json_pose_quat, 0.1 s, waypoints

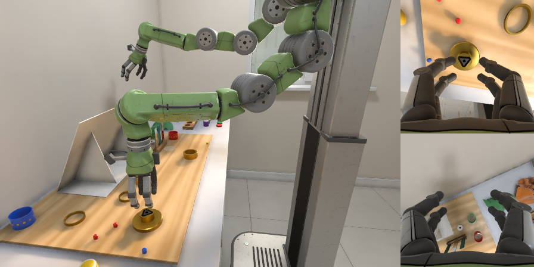R 799 -317 1159, 50 -20 -84, -38 -92 -1, 87, tips 18 -52 147, 18 52 147, -18 52 147, -18 -52 147. L 477 354 889, 0 1 -100, 19 -98 -1, 43, tips 18 29 147, 18 -29 147, -18 -29 147, -18 29 147. Base. Camera 239 831 1260, 15 -93 -34, -99 -16 -2
{"right": {"position": [0.799, -0.317, 1.159], "rotation": [0.052, 0.941, -0.189, 0.277], "gripper": 0.087, "thumb": [0.018, -0.052, 0.147], "index": [0.018, 0.052, 0.147], "middle": [-0.018, 0.052, 0.147], "ring": [-0.018, -0.052, 0.147]}, "left": {"position": [0.477, 0.354, 0.889], "rotation": [0.003, -0.995, -0.098, 0.000], "gripper": 0.043, "thumb": [0.018, 0.029, 0.147], "index": [0.018, -0.029, 0.147], "middle": [-0.018, -0.029, 0.147], "ring": [-0.018, 0.029, 0.147]}, "base": [0.000, 0.000, 0.000]}

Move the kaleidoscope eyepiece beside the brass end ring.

{"right": {"position": [0.798, -0.313, 1.161], "rotation": [0.058, 0.941, -0.187, 0.277], "index": [0.018, 0.051, 0.146], "middle": [-0.018, 0.051, 0.146], "ring": [-0.018, -0.051, 0.146]}, "left": {"position": [0.477, 0.356, 0.888], "rotation": [0.001, -0.995, -0.098, -0.001], "index": [0.018, -0.030, 0.147], "middle": [-0.018, -0.030, 0.147], "ring": [-0.018, 0.030, 0.147]}, "base": [0.000, 0.000, 0.001]}
